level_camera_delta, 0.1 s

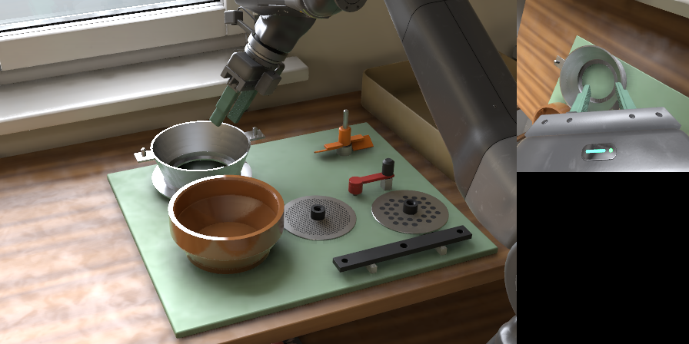R -59 668 1251, -49 87 -5, 50 33 80, 46. Camera 1571, 0 53 85, 100 1 0

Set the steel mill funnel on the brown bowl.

R501501502
